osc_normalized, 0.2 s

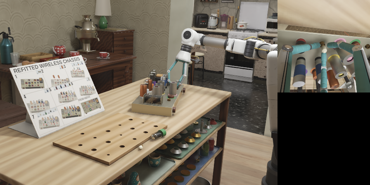R 663 -429 79, 10 29 -95, 3 95 30, 22, tips 0 -17 199, 15 8 199, -15 9 199. Base. Camera -108 1177 548, 51 -81 -28, -84 -54 3

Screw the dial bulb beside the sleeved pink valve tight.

[0.005, 0.005, 0.009, -0.195, 0.040, 0.152, 0.74, 0.000, -0.029, 0.012, 0.035, 0.018, 0.012, -0.030, 0.017, 0.017, 0.000, 0.000, 0.000]
